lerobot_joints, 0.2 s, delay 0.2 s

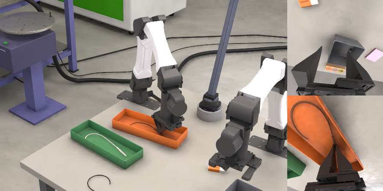R joints 54 11 117 52 91 -17, 224 -98 16, 1 0 -100, -95 31 -1, 5. L joints 1 22 79 77 90 1, 397 294 114, 3 -1 -100, 0 100 -1, 75. Camera 1510 680 1055, -72 -48 -51, -56 83 1
{"right_j1.pos": 54.4, "right_j2.pos": 11.1, "right_j3.pos": 116.9, "right_j4.pos": 51.8, "right_j5.pos": 90.7, "right_j6.pos": -17.3, "right_grip.pos": 6, "left_j1.pos": 0.8, "left_j2.pos": 22.5, "left_j3.pos": 78.9, "left_j4.pos": 76.8, "left_j5.pos": 89.7, "left_j6.pos": 1.0, "left_grip.pos": 100}

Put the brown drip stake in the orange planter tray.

{"right_j1.pos": 54.4, "right_j2.pos": 11.2, "right_j3.pos": 116.9, "right_j4.pos": 52.3, "right_j5.pos": 90.7, "right_j6.pos": -17.4, "right_grip.pos": 26, "left_j1.pos": 0.8, "left_j2.pos": 22.5, "left_j3.pos": 78.9, "left_j4.pos": 76.8, "left_j5.pos": 89.7, "left_j6.pos": 1.0, "left_grip.pos": 100}
